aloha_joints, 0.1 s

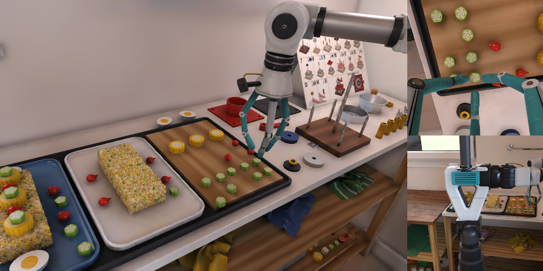R joints 85 77 -82 104 -93 88 -107, 468 -380 62, 0 1 -100, 70 -72 -1, 25, tips 0 -19 200, 16 9 199, -16 9 199. Torso joints 277. Camera 112 162 458, 61 -60 -51, -66 -75 9
[1.488, 1.344, -1.432, 1.823, -1.620, 1.544, -1.863, 0.14, 0.000, -0.019, 0.200, 0.016, 0.009, 0.199, -0.016, 0.009, 0.199, 0.277]

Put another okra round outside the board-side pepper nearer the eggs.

[1.451, 1.337, -1.449, 1.813, -1.642, 1.495, -1.863, 0.17, 0.000, -0.021, 0.200, 0.018, 0.010, 0.199, -0.018, 0.010, 0.199, 0.277]
